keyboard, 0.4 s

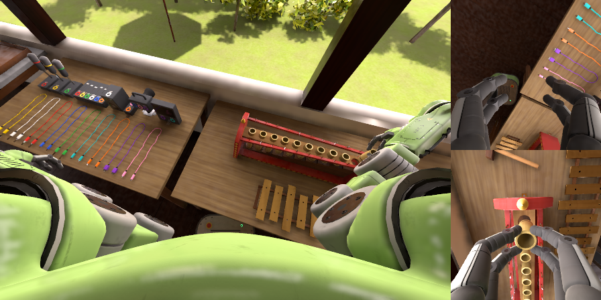R 655 642 313, 1 100 -1, -33 -1 -95, 12, tips 19 -13 146, 18 14 145, -18 14 146, -18 -14 145. L -599 536 164, 0 100 0, -15 0 99, 64, tips 18 40 147, 18 -39 146, -18 -39 146, -18 40 146. Base. Head 0 63. Camera 924, 0 89 45, 100 0 0

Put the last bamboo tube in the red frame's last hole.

R> d1 f40 w3 x12
